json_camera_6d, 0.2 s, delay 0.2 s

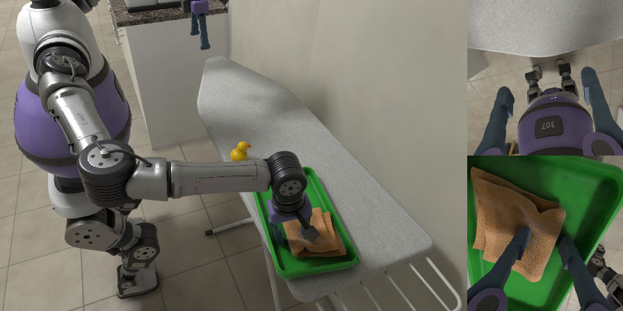R 136 184 774, 18 70 69, -97 24 0, 44. L -106 -368 1039, 0 74 68, 36 63 -69, 100. Camera 1563, 0 -74 -68
{"right": {"position": [0.136, 0.184, 0.774], "rotation": [0.164, 0.666, -0.727, -0.970, 0.244, 0.004], "gripper": 0.044}, "left": {"position": [-0.106, -0.368, 1.039], "rotation": [0.934, -0.242, 0.264, 0.358, 0.631, -0.688], "gripper": 0.100}}

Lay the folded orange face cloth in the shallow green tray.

{"right": {"position": [0.152, 0.184, 0.777], "rotation": [0.164, 0.668, -0.726, -0.971, 0.238, -0.001], "gripper": 0.004}, "left": {"position": [-0.105, -0.368, 1.039], "rotation": [0.933, -0.242, 0.265, 0.359, 0.631, -0.688], "gripper": 0.100}}
